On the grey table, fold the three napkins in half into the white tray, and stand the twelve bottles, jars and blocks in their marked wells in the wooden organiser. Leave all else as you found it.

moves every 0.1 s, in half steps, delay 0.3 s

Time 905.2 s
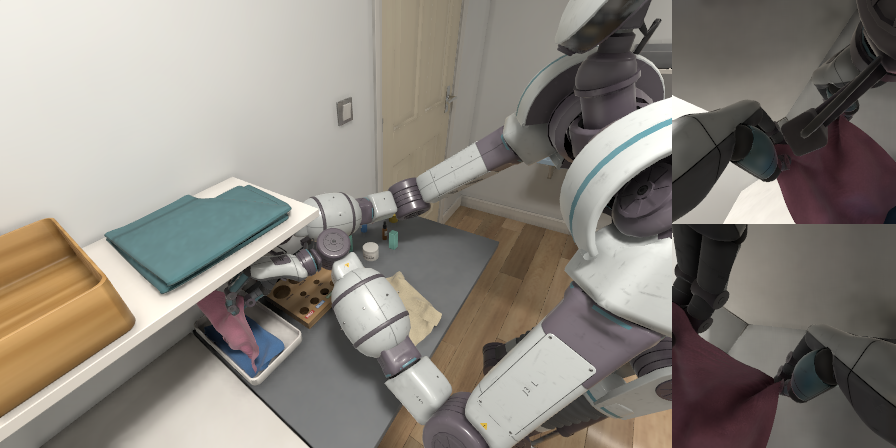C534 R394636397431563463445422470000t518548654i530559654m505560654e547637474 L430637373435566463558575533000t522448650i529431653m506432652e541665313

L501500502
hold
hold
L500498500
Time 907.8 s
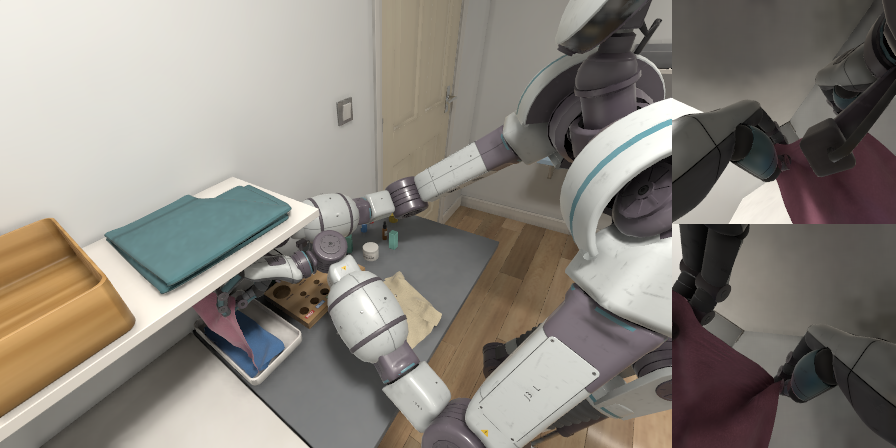C534 R391631393427555460452416474000t518548654i530559654m505560654e544634473 L427632367432562461554579531000t522448650i529431653m506432652e539664308

R486500481498500504500 L481500477498500504500
R483498480498500504500 L481498477
R482498478 L483498476499500503500
R481498477499500503500 L483498476499502503500
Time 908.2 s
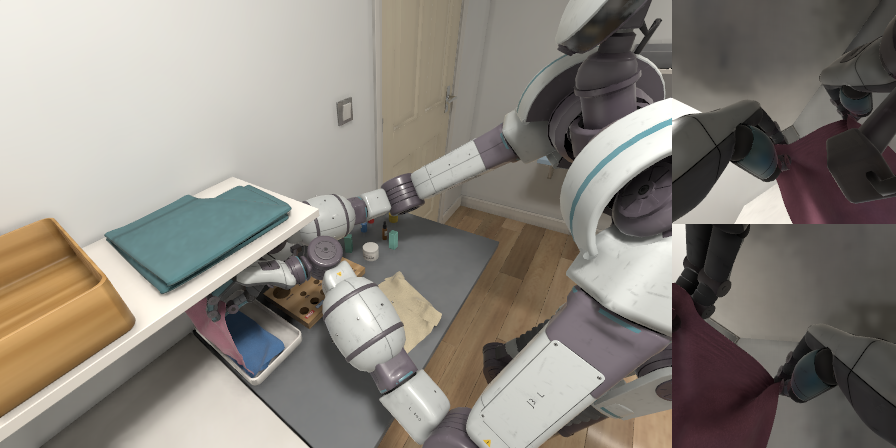C534 R388630390424550459456413476000t518548654i530559654m505560654e540631471 L423631362430559460551581529000t522448650i529431653m506432652e538662303

R481502477499500503500 L483500476498502504500
R480500475498500504500 L481500474e494490475
R481500477 L480502475499500503500e494490478
R483502480 L482500478499500503500e495492484
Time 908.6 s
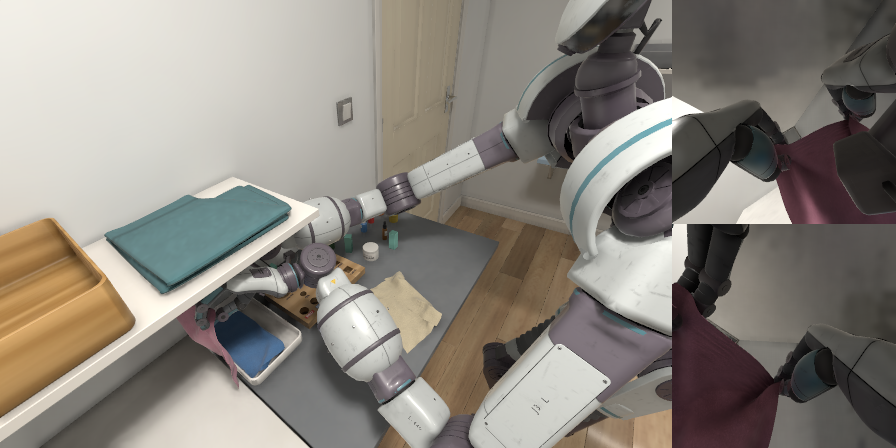C534 R384630385423548458458412477000t518548654i530559654m505560654e536628467 L419630357429557459550582528000t522448650i529431653m506432652e538661299

R487498482499500503500 L488500484e498496489
R491498489 L493498488e497496492
R496502493 L496500493
hold
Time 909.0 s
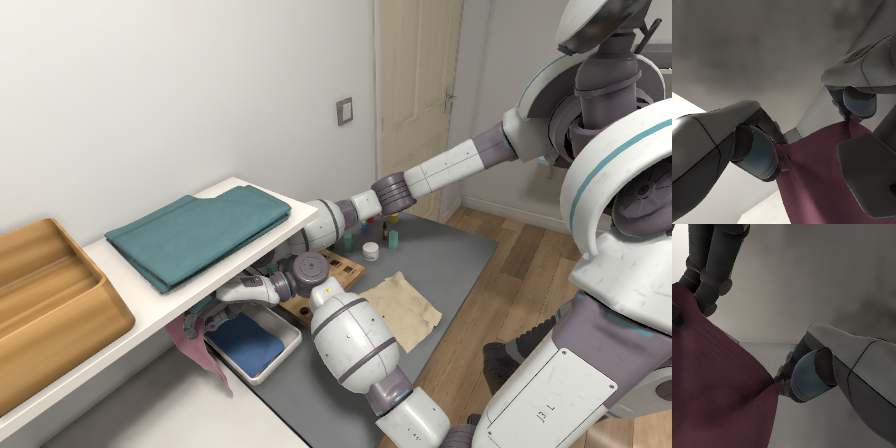C534 R380630380422546458460411477000t518548654i530559654m505560654e532625463 L415630352428555459548583527000t522448650i529431653m506432652e537659295

hold
hold
hold
R500506500501500497500 L501506502
